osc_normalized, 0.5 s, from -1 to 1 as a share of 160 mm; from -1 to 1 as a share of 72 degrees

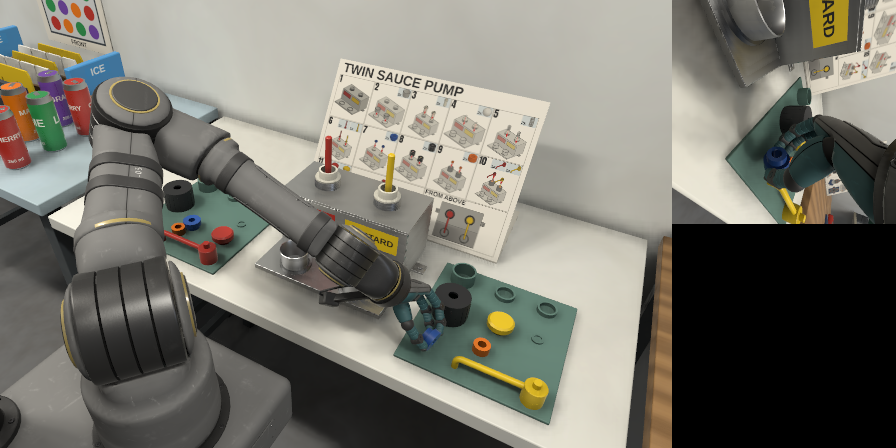R 379 -206 28, -13 -54 -83, 99 -11 -9, 26, tips 13 20 104, 20 57 105, 5 59 105. Base. Camera -136 -322 616, 70 38 -60, 49 -87 2

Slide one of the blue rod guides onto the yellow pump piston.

[0.009, -0.024, -0.018, -0.267, 0.004, -0.062, 0.74, -0.001, -0.006, 0.006, 0.000, 0.000, 0.000, 0.000, 0.000, 0.000, 0.000, 0.000, 0.000]
